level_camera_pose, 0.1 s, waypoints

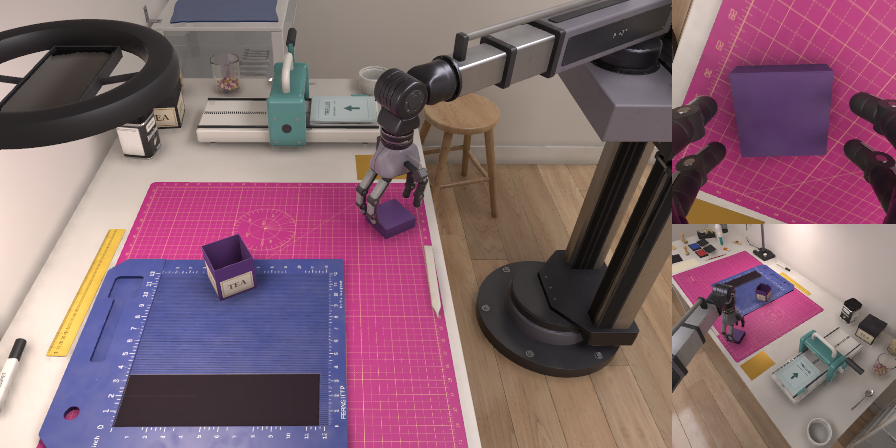R 110 703 872, 0 100 0, -85 0 -52, 88, tips 18 -52 147, 18 52 146, -18 52 146, -18 -52 147. Camera 754, 0 65 76, 100 0 0
R528676468500600500415500448088t500500500i500500500m500500500r500500500

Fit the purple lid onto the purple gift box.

R528683468500600500415500447088i500500501m500501501
